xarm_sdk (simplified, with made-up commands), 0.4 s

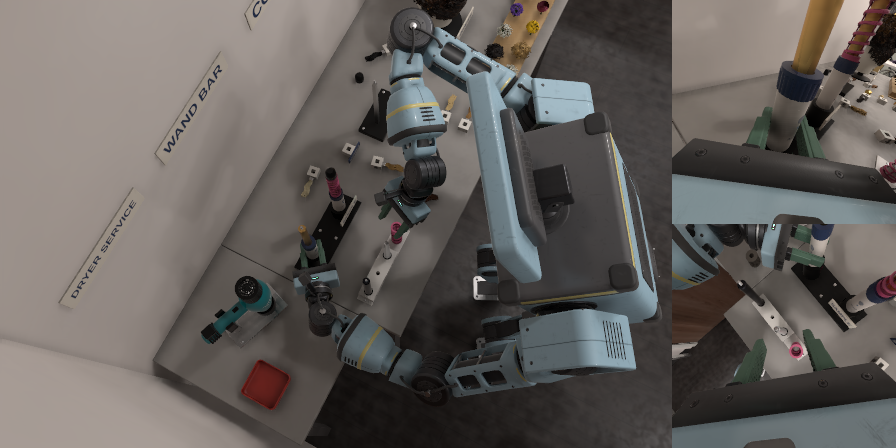R 392 -86 206, 38 26 -89, 55 -83 0, 52. L 603 -74 88, 15 -96 -23, -99 -15 1, 33. Base. Camera 397 405 1719, 8 -31 -95, -100 3 -9
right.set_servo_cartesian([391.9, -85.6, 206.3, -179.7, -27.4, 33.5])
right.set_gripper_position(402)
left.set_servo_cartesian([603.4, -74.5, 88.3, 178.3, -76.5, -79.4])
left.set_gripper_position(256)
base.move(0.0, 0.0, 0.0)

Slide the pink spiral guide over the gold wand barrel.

right.set_servo_cartesian([362.0, -121.4, 163.8, -179.5, -20.2, 48.1])
left.set_servo_cartesian([603.2, -74.3, 88.4, 177.2, -76.4, -78.6])
left.set_gripper_position(180)
base.move(-0.1, -0.1, 0.0)
